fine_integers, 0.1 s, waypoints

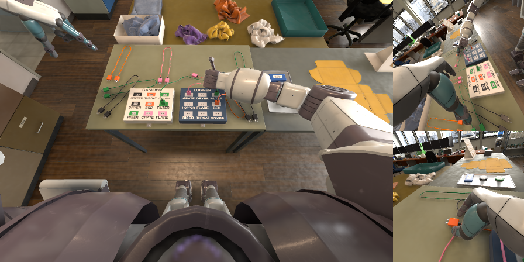R 719 -184 23, 61 4 -79, 4 -100 -2, 19, tips 21 30 154, 23 86 155, 9 54 93. L 560 468 347, 0 0 -100, -26 97 0, 85, tips 22 14 152, 22 -129 153, 8 -54 93. Base. Head 0 69. Camera 92 0 697, 36 0 -93, 0 -100 0
71878,-18366,2340,-29449,-543,-10001,1928,2143,3027,15359,2281,8554,15473,869,5438,9271,56004,46752,34683,-4120,31125,64,8539,2151,1386,15183,2183,-12938,15253,828,-5447,9308,0,0,0,-8,11983

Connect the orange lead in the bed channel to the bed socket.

72293,-18337,1659,-29190,-519,-10633,1978,2142,3039,15359,2272,8516,15466,861,5385,9253,56040,46716,34822,-4121,31117,57,8531,2146,1365,15190,2259,-12951,15253,841,-5394,9352,60,-4,-5,-16,11920
